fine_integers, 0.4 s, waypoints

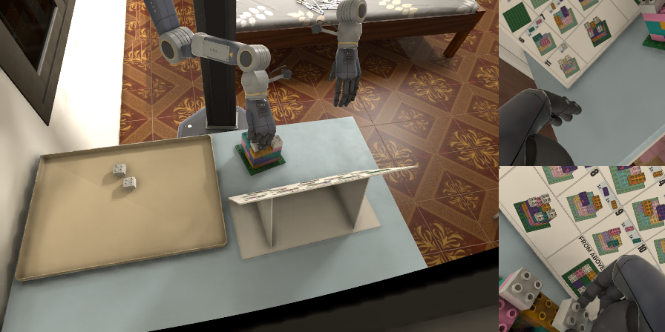R 516 146 124, 8 -19 -98, 92 40 -1, 14, tips 15 26 124, 15 66 125, 7 45 63, -10 43 56, -22 42 51. L 303 411 132, 0 0 -100, -100 0 0, 96, tips 15 12 123, 21 -106 124, 4 -106 125, -12 -107 122, -28 -104 102. Base. Camera 1063 81 836, -55 4 -84, 2 100 4
51584,14594,12404,16257,24792,-1804,1441,1517,2614,12408,1481,6599,12527,673,4512,6286,-1026,4299,5550,-2201,4208,5063,30314,41091,13211,22218,-22187,-59,9600,1502,1222,12300,2108,-10596,12412,381,-10633,12534,-1247,-10688,12155,-2814,-10437,10222,0,0,0

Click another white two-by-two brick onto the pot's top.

51613,14590,10704,16249,24793,-1796,36,1778,5901,11117,2099,3340,11148,672,4526,6298,-1060,4247,5604,-2160,4206,5065,30324,41102,13200,22223,-22193,-73,9600,1502,1200,12308,2112,-10567,12423,384,-10616,12537,-1256,-10690,12154,-2815,-10437,10222,-4,-5,-2
